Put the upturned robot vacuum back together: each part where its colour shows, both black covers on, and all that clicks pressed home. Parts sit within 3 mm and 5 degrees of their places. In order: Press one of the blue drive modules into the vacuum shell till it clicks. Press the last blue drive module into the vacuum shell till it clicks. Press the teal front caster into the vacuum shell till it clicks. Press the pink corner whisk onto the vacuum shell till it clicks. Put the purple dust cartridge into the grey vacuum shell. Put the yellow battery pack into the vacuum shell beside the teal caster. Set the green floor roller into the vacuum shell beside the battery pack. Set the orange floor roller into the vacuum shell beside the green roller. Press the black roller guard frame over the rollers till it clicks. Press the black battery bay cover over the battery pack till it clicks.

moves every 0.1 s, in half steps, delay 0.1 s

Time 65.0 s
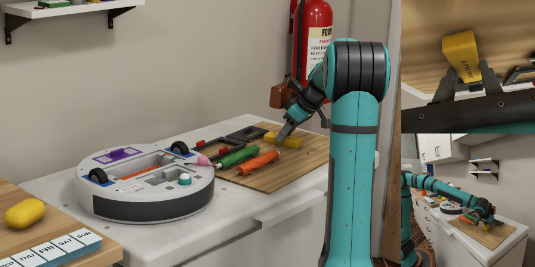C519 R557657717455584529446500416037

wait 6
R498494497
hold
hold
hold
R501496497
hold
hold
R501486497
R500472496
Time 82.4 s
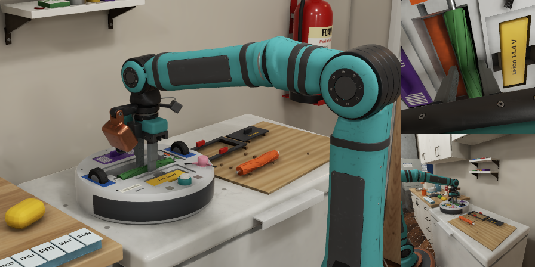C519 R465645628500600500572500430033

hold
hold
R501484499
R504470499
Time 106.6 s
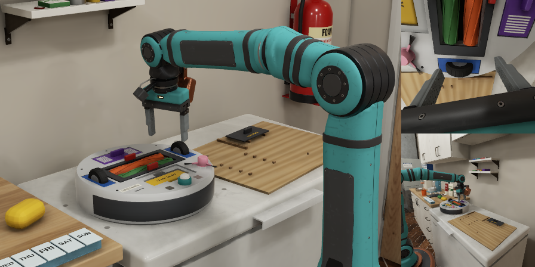C519 R478634654505599510409500542084

R575502606519448495500
R575504607520448496494
R574506606520448497500
R574508606520450499493
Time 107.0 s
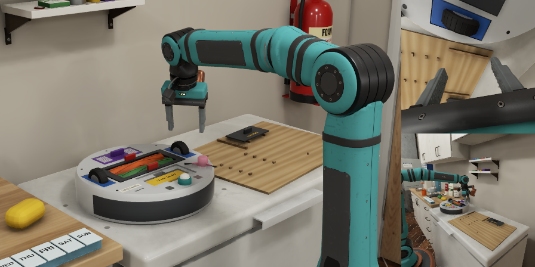C519 R489634671504598521401500516072

R572508606520450500500
R573510606520450501494
R572512605522448503500
R571514604522448504497
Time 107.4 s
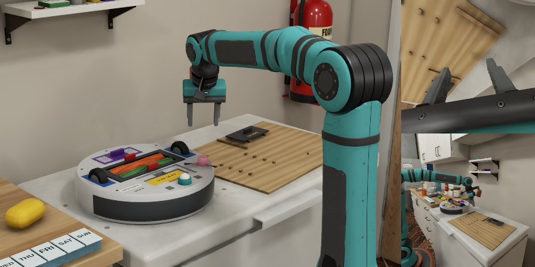C519 R500636687497595530401500489059

R571514604521448506500
R571516604519450507500
R570516603518450508500
R569520601519450507500
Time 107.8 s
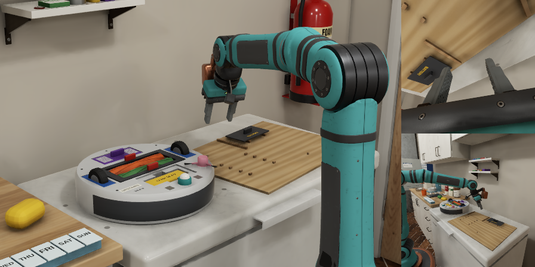C519 R511639703485592537407499463056

R569522602518450509500
R567524600517450510500
R567528599517450511500
R564534594514452511500
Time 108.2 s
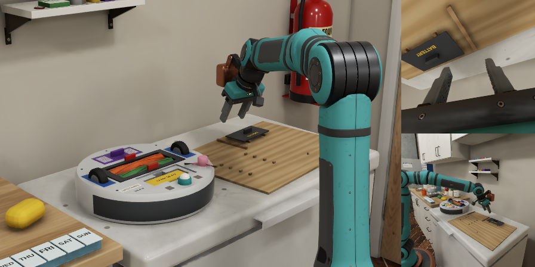C519 R521642719471588538420500440056

R557538578511464509500
R544542561
R527532535
R513516515503496500500
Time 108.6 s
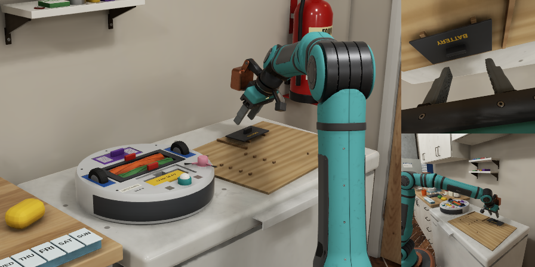C519 R530648732458584536435500424056

hold
hold
R502498499
hold
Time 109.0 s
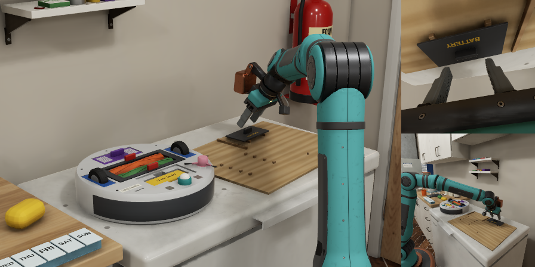C519 R532651734457583536436500423056

R500500497
R500510497
R502522496
R502530496
R502530496
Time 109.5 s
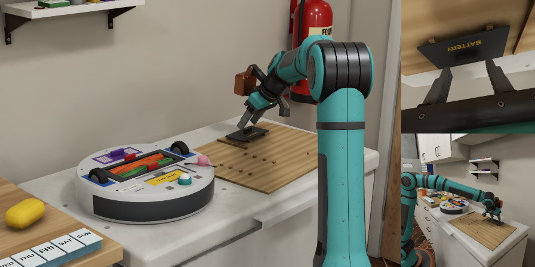C519 R532653734458583536436500423056

R500520497
hold
R500502497
R500498497500500500460
